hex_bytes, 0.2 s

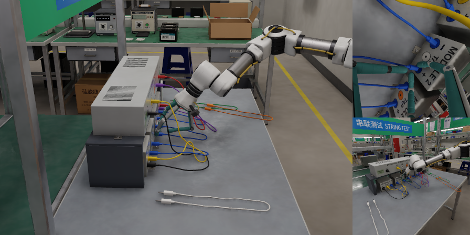R -59 642 1330, -57 82 3, -82 -57 4, 26, tips 0 -16 168, 17 14 199, -17 10 199. Base. Camera 1460, 0 40 92, 100 0 0

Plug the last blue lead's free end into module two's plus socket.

8087A27D47FC81F7FDDAE8008008007F67D8801800800800800800800
